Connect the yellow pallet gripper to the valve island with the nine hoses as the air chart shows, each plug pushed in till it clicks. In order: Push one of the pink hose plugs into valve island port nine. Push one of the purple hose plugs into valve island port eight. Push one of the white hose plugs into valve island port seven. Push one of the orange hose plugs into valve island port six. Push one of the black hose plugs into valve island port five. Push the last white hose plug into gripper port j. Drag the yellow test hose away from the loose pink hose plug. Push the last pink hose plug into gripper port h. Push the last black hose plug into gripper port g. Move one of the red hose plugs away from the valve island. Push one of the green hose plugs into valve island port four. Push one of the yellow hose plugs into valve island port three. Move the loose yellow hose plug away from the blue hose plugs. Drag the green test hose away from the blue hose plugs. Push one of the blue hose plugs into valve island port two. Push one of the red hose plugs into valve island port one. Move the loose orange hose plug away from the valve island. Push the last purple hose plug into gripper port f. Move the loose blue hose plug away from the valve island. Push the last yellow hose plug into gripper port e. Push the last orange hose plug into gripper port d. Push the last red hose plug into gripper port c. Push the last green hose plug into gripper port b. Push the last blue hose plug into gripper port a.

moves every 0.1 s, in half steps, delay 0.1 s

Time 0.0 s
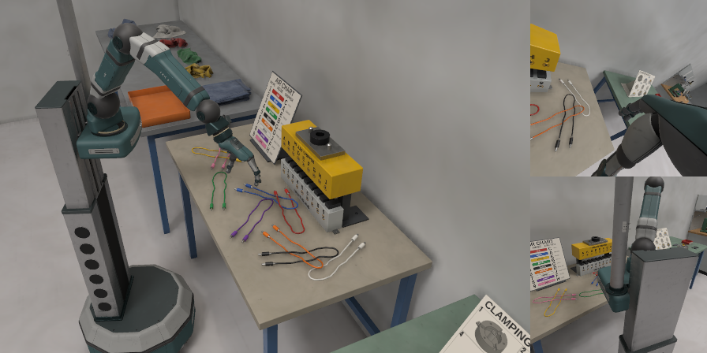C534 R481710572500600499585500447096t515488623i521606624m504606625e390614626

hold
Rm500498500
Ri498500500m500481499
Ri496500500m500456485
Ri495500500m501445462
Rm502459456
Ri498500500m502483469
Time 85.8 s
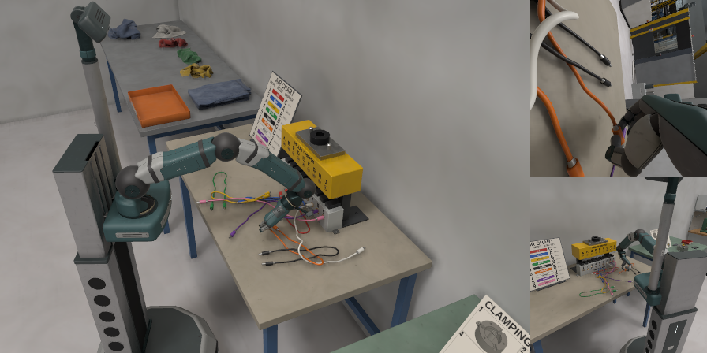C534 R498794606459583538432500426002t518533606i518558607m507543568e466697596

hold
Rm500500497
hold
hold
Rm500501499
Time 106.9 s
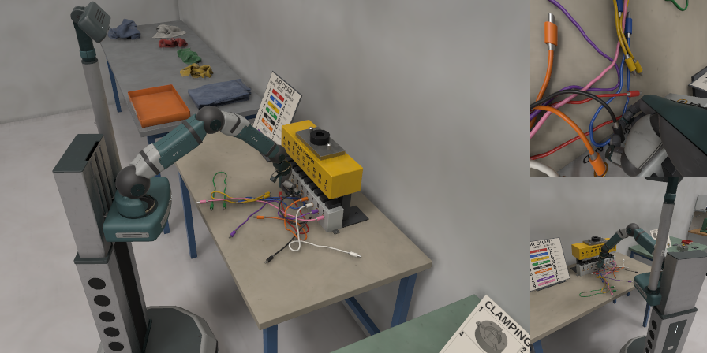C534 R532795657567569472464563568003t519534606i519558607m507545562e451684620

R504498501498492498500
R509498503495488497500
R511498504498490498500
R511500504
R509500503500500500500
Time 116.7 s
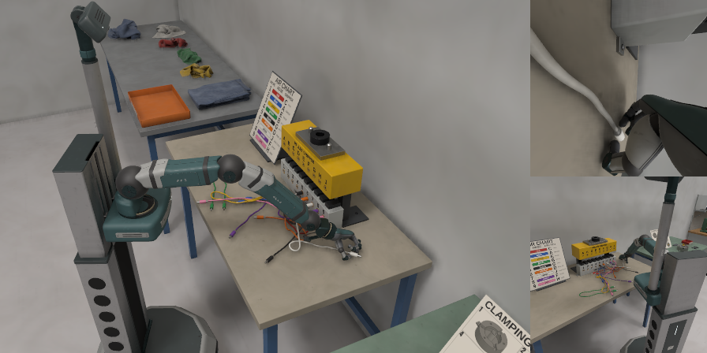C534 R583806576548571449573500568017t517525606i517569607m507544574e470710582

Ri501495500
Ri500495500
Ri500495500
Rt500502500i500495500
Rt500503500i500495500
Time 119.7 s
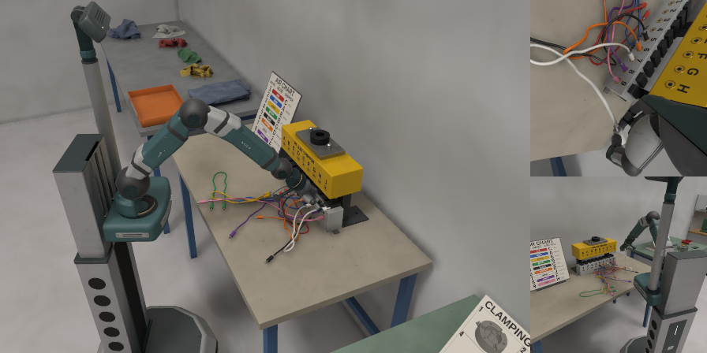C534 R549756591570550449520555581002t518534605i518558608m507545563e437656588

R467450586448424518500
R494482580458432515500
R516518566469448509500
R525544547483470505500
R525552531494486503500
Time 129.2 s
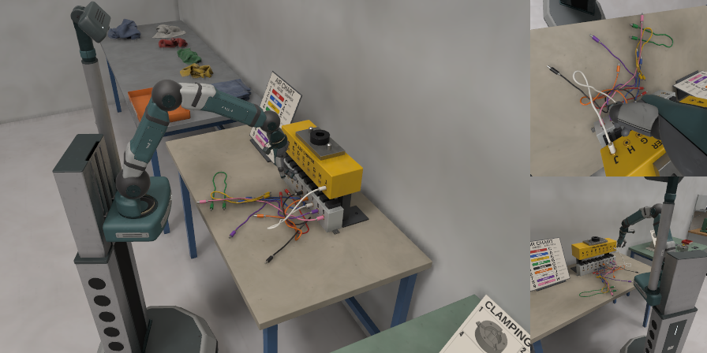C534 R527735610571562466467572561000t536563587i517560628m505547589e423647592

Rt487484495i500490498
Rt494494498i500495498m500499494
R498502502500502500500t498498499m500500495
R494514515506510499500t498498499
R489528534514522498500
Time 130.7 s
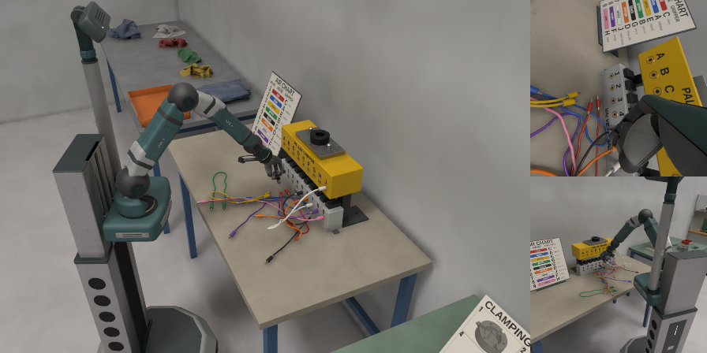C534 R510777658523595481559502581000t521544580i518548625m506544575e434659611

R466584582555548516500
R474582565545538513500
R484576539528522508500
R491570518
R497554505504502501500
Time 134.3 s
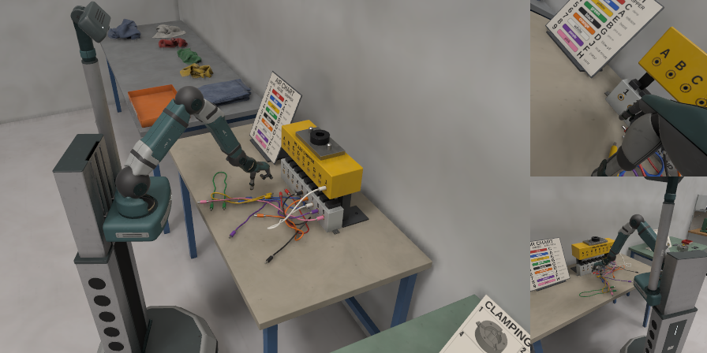C534 R494789676504599514584489554055t515498624i515593627m506544575e434665620

R523498450532568539500t500511488i500492488
R524508446533574541500t501511484i501488482
R524518448532572538500t501511488i501490485
R521524452529564532500t501512493i501491492
R514522461522550523500t500507499i500497500
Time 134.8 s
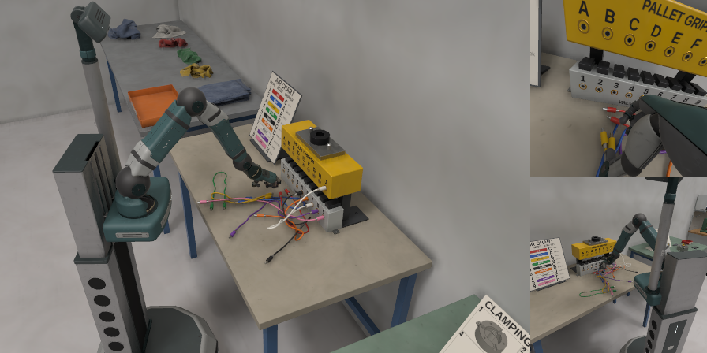C534 R499790665489588545599515494028t516517608i516577608m506544575e439666615

R512516472515536516500t500505498i501494498m500500498
R508508485507518509500t500501500i500495500m500499500
R503504493
Ri500498501m500500501
Rt501502499i501496499
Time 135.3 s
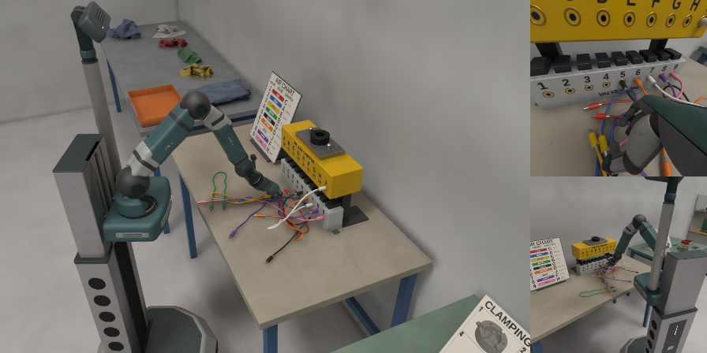C534 R501793661491583556593527475018t516523607i517569608m506543574e440667614

R498496500500498498500t501503500i501495500
R486484504495488497500t501504500i501495500
R471470511489476494500t500504500i500496500
R450462518480458489500
R429464525473442482500t500503500
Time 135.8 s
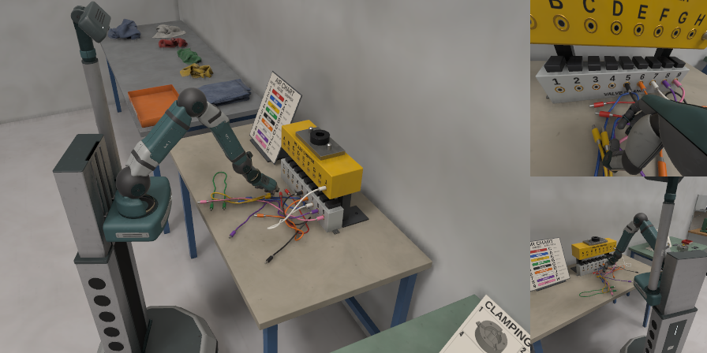C534 R495788662487588547597520490010t517528607i518563608m506543574e435662613

R412482532468426477500t500503500
R398502536465416473500
R393510539463412473500t501503498i501494498m500500498
R391510539465410471500t500501500i500499500m501500500
R389508540469408468500t500503499i500497499m500500499
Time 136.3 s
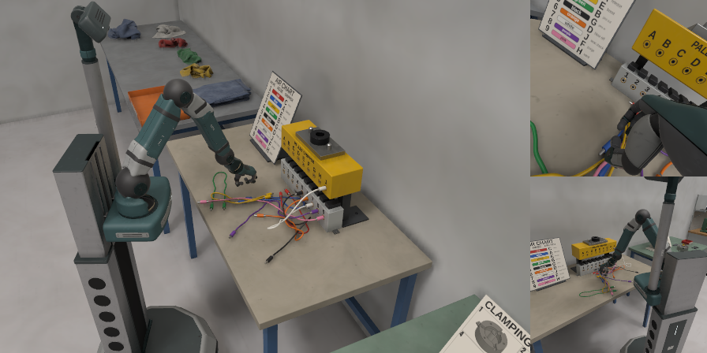C534 R470788669491599506582504557004t518533606i518560607m506543573e424656618

R388508538471410468500t500499501i500502501m500500501
R400506534473418472500
R413502528478428475500
R432500521485446480500
R450500516492462487500
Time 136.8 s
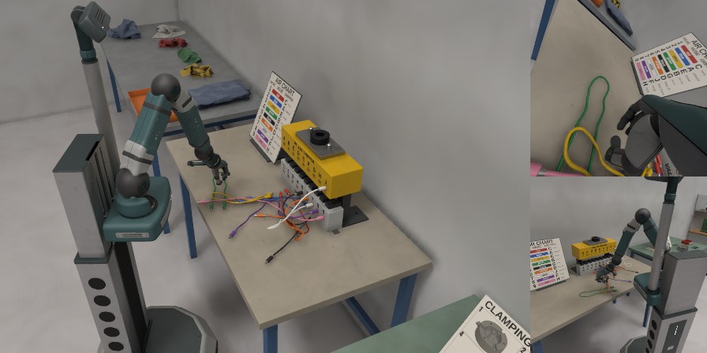C534 R449789675520597487527507596006t518532607i518562608m506543574e414654623

R471500511495480495500
hold
hold
hold
hold
hold
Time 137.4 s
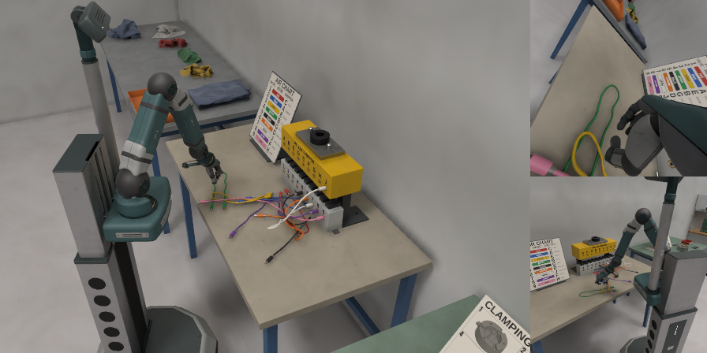C534 R445788676523596487519509598006t518532607i518562608m506543574e412654624

R500526498506502499500
R502552498510506498500
R504568497512506498500
R501568496512506496500
R499556496
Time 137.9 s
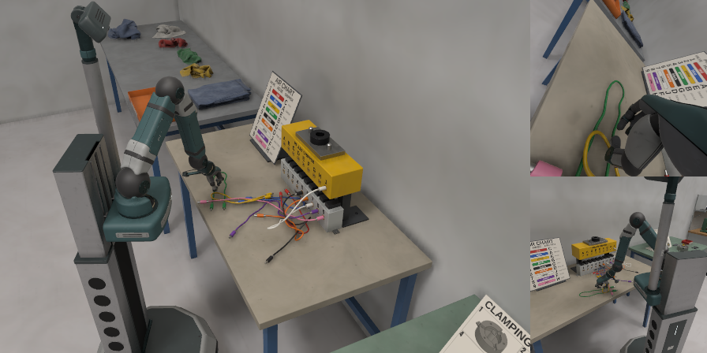C534 R446801676525597493523501597006t518532607i518562608m506543574e418663633

R500542498
R500524500
hold
R500500498
hold
Rt500505500i500496501
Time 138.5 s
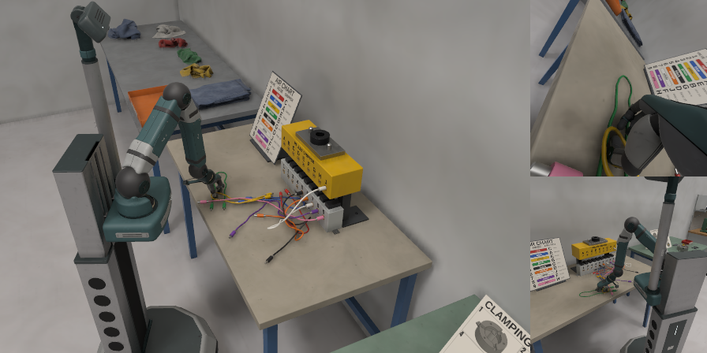C534 R446807676525597494524500597006t518532607i518561607m506543574e421668636

hold
Ri500495500
Rt500502500i501495500
Ri501495500
Rt500501500i501495500
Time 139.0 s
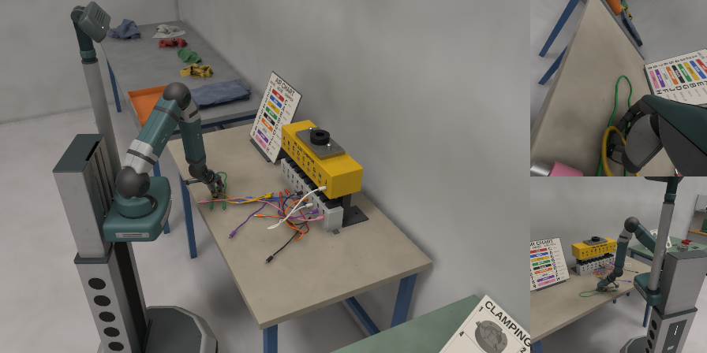C534 R446807676525597494524500597000t518536607i519555608m506543574e421668636

Rt499503499i500495499
Ri500495499
Rt500504498i501496498
Rt501512493i502488493m500500497
Rt502520487i504482487
Rt502521485i504480485m500500497
Rm500500497
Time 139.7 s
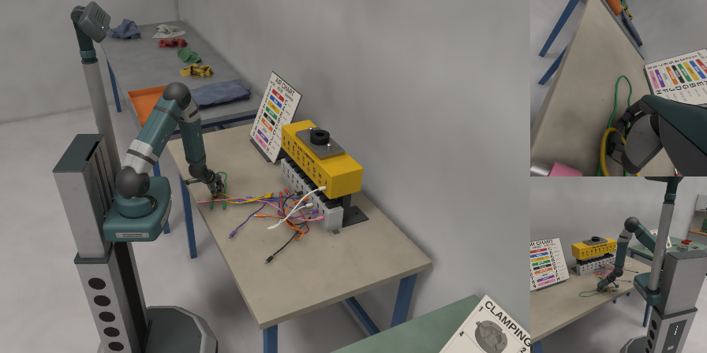C534 R446807676525597494524500597000t519537606i520553608m506543572e421668636

Rt502521486m500500497
R500498500m500500497
R502480500m500500497
R504460501500502500500t502519487i504482487m500500497
R513442504500504502500t501516491i503485491m500500497
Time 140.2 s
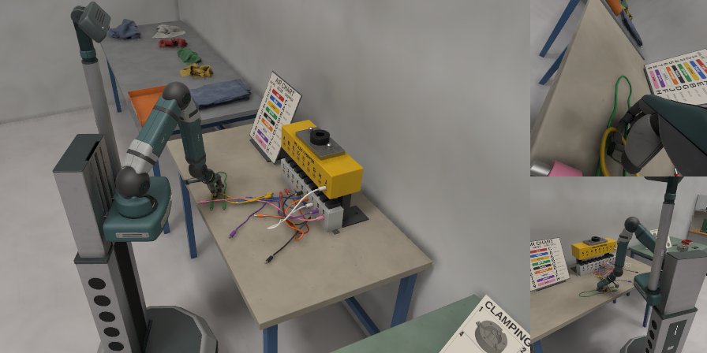C534 R446804676525597494524500597000t518538606i519553607m507544567e419665634

R521434507499508504500t501512494i502489494m500500497
R529432506501510504500t501510495i502490495m500500497
R535430503502510502500i502490494m500501498
R536430498502510500500
R535430492504510499500
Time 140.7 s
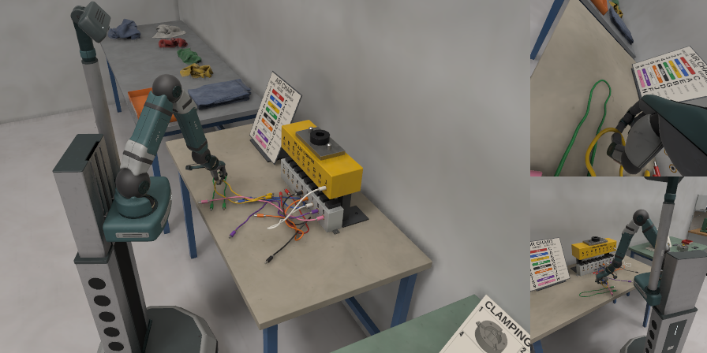C534 R451789677522597493530500595000t518537607i519553608m507544563e415655624

R535430491506510499500m500501500
R535430491506510497500
R533436491504510497500
R529446491504508499500
R517468495
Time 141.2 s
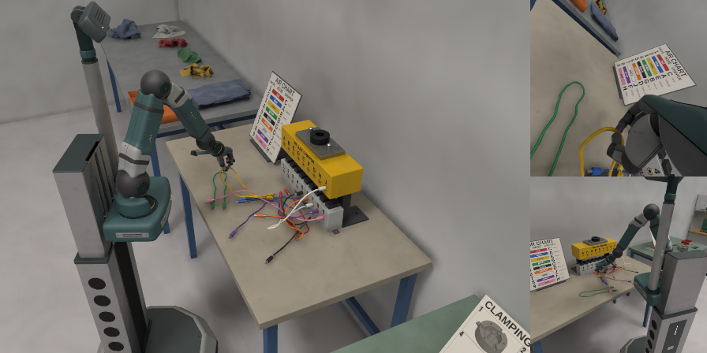C534 R460770675523597495539495592000t518537607i519553608m507545562e409647611

R508488497
hold
R502500498500500500500
hold
hold
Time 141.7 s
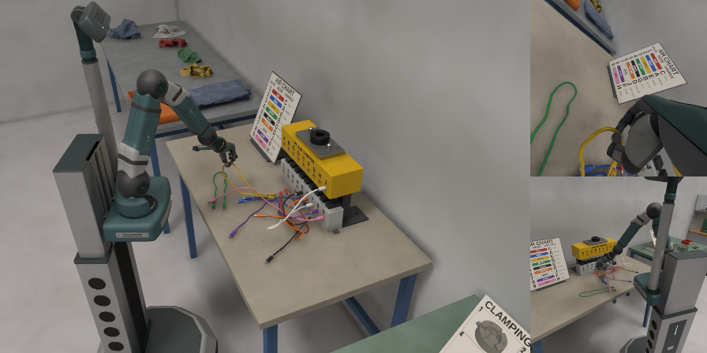C534 R462766675523597496541494591000t518537607i519553608m507545562e408645608

R494494523500496500500
R485486549500492500500
R480480566502490502500
R479480570502490502500
R477482572502490502500
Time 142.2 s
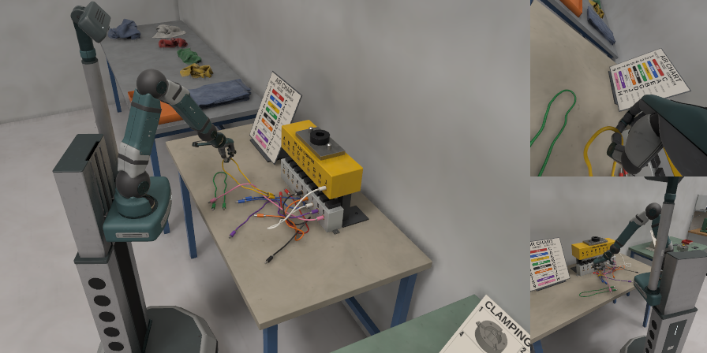C534 R459763685522597498536494593000t518537607i519553608m507545562e407646612

R475484575502490502500
R474488577502490502500
R471492575502490502500t501513492i503488492
R471496575502490502500t501515491i503486491
R471498573502490502500t502517489i504484489
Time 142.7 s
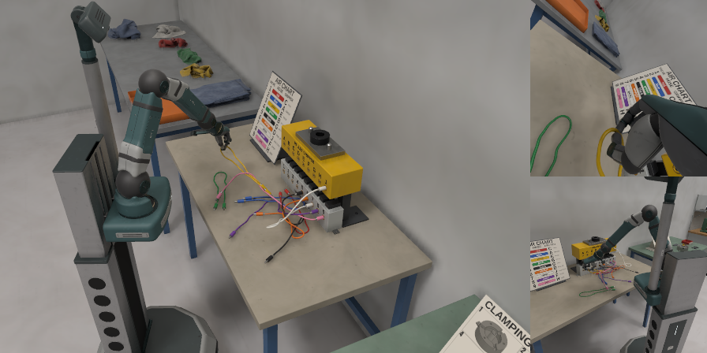C534 R453760705521598501527493596000t518537607i519553608m507545562e407650620

R471498575502492502500t502519488i504483488
R471498573502492502500t502521486i504481486
R472500569500492502500t503522485i505480485
R477500558500494502500
R485500533
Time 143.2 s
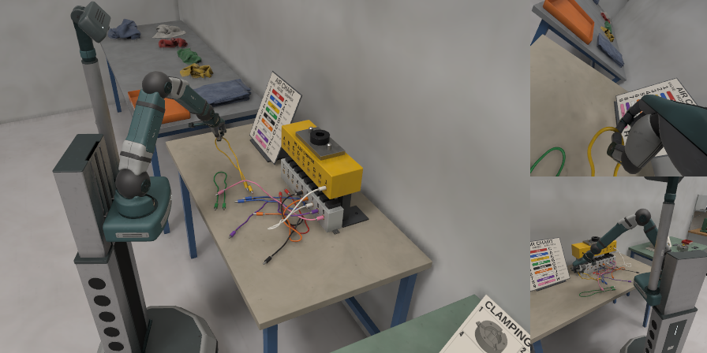C534 R447760722519598503520493598000t518538606i519553608m507545562e407655628

R494500511t502520487i504482487
R498498500502500500500t501516490i503485490m500500499
Rt501512493i503488493
R498500500t501510494i502490494
hold
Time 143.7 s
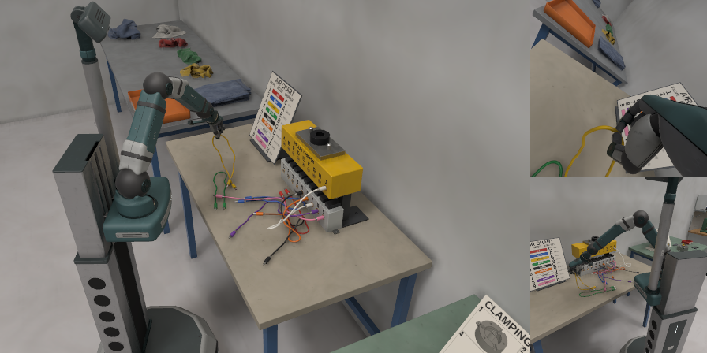C534 R445760726519598504519493598000t518537607i519553608m507545562e406657631

Rm500500501
hold
hold
R504500516504500499500
R510502541510498496500
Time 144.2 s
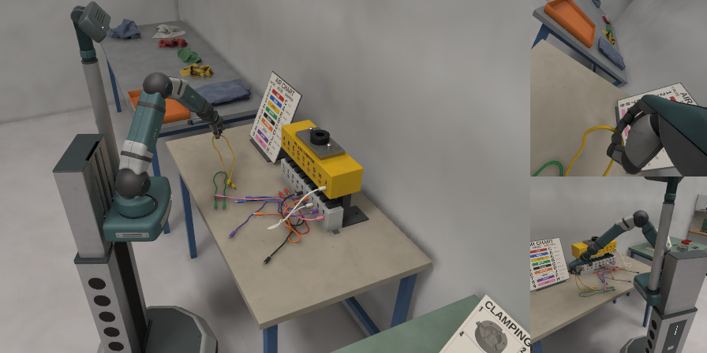C534 R445760727519598504519493598000t518537607i519553608m507545562e407657631

R517504568515498494500
R519506586521498491500
R523504598525498490500t501513492i503488492
R524504600525498490500t501515491i503486491
R513514597523496490500t502517489i504484489
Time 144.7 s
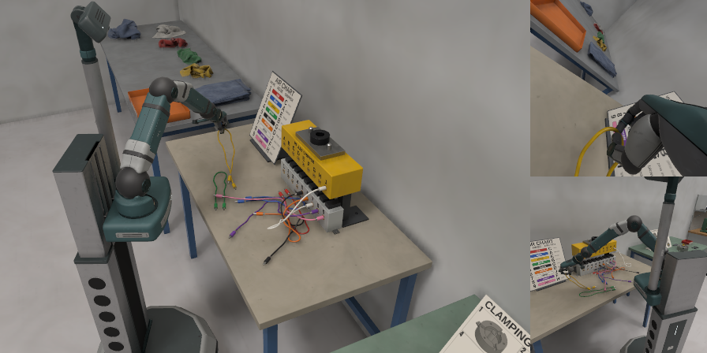C534 R451761748525595520516476596000t518537606i519553608m507545562e410669643

R498524593519494493500t502519488i504483488
R475538573512492496500t502521486i504481486
R451550546502490500500i505480485
R435556522494490503500
R429558509490490504500t502520488i504482487
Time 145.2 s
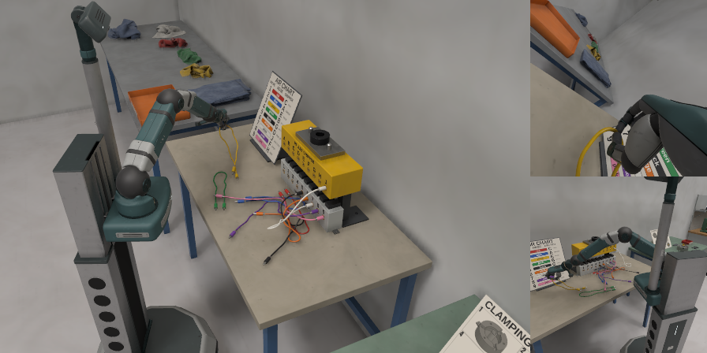C534 R445770767526592529509468594000t518538606i519553608m507545562e409684654

R430556503488490504500t501516490i503485490m500500499
R429556501486490504500t501512493i503489493
R431552499486490504500t501510494i502490494
R435550496486490502500
R436544494488490502500m500500501
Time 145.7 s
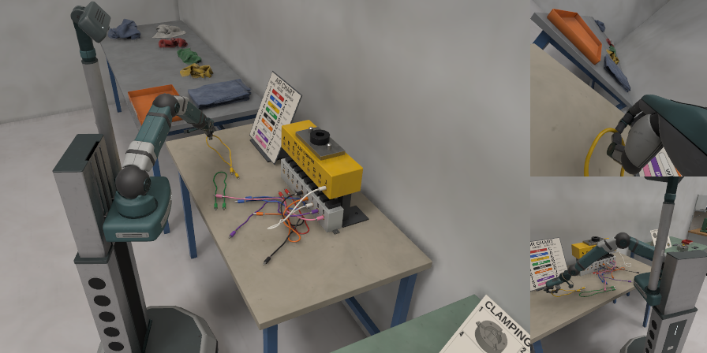C534 R427785767521596520501479598000t518537606i519553608m507545562e403690658

R440542491488492504500
R440542489488492504500
R444540489488492502500
R444540489488492502500
R446538488488492502500
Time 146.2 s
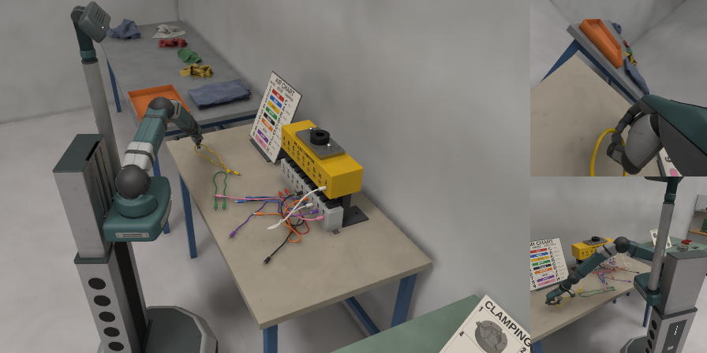C534 R413796764518598512495489599000t518537606i519553608m507545562e398693660

R446538488488492502500
R450534490490492502500
R465524493494494501500
R483512495
hold
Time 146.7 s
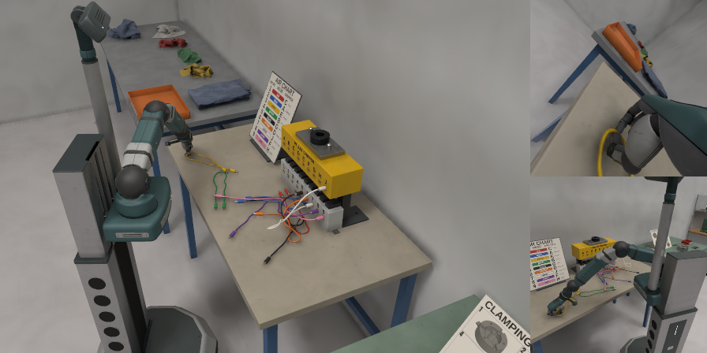C534 R400805762516599504488498599000t518537606i519553608m507545562e393698663

hold
hold
hold
hold
Rt500510495i502491495
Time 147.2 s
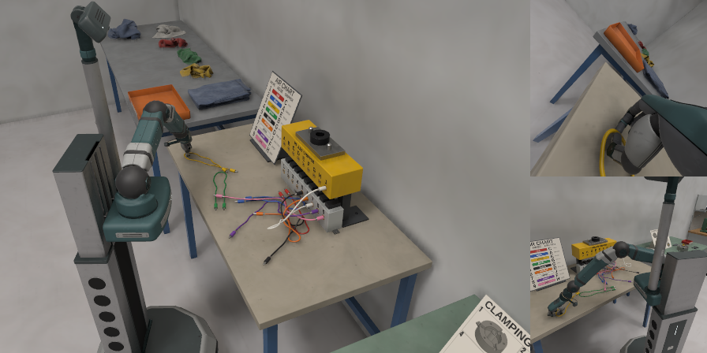C534 R400805761516599504488498599000t518537606i519553608m507545562e393698663

R500500500t499502500i500500499m500499503
Rt498488505i498517505m500500505
R500502500t497477506i497525505m500499510
Rt497476505i497526504
Rt497485501i498515501
Rt499491500m500500503
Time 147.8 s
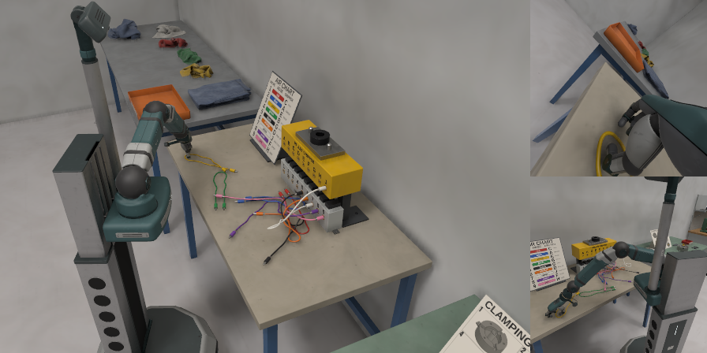C534 R400805762516599504488498599026t515519612i516576613m507544572e393698663

R502504500t500494500
Rt500495500
R500504498
hold
hold
R500486498t501499501
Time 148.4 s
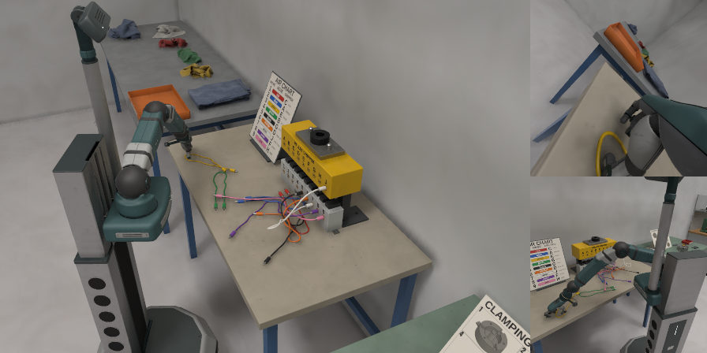C534 R400806762516599504488498599039t514509612i515582613m507544575e393698663

R500464498t501500501
R500442500t501502501
R500436498
R500442498t500502500
R500454500
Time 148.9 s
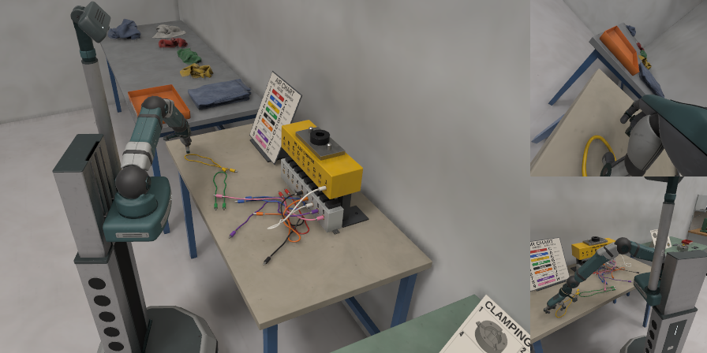C534 R400794761516599504488498599037t515510613i515582613m507544575e392689659

R502474500
hold
hold
hold
R508500487495510507500t502511494i502488494
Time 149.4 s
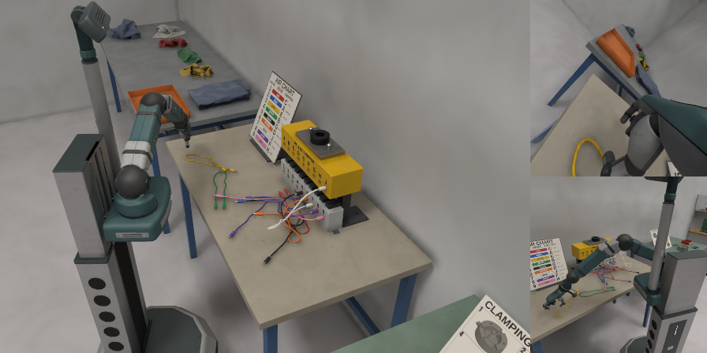C534 R400789761516599504488498599037t515511613i515582613m507544575e392687658

R518498471488522514500t502512494
R531498451481536523500i501490496
R543498437478548528500i500495499
R552500419473562533500t500501499
R561500408467574535500i500499500
